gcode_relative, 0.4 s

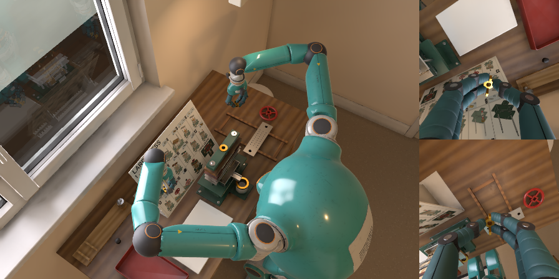R 472 -321 215, -2 -1 -100, -43 -90 2, 5, tips 0 -14 145, 12 9 146, -12 8 146. L 486 189 219, -2 -2 -100, 48 88 -2, 5, tips 0 14 145, 12 -7 146, -12 -10 147. Base. Camera -7 602 1511, 31 -45 -84, -84 -55 -1

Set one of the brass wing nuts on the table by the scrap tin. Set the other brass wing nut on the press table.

T1 G91 G1 X36.4 Y-71.9 Z-53.1 A-0.6 B0.2 C-6.6 S0.0
T2 G91 G1 X40.1 Y66.2 Z-58.9 A-0.6 B-0.1 C-6.9 S0.0
T2 M100 (thumb) 0.0 -2.4 -0.9
T2 M100 (index) 0.0 1.4 -0.5
T2 M100 (middle) 0.0 1.7 -0.6
